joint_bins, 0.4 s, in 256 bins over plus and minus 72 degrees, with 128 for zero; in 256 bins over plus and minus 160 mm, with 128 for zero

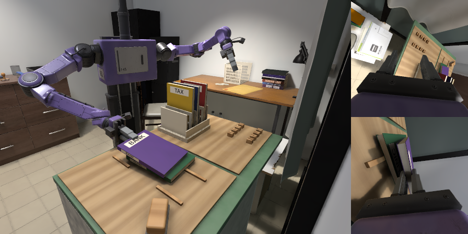R joints 45 64 102 109 -54 35 15, 603 -221 70, 94 31 -17, 16 5 99, 16. L joints 155 91 43 110 65 83 32, 531 428 283, 61 -11 -79, 42 -79 44, 60. Torso joints 705. Base. Camera 1206 -449 433, -75 53 -40, 58 82 0

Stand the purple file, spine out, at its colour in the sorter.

132 131 127 132 136 128 123 0 128 128 128 128 128 128 128 163 128 128 128 128
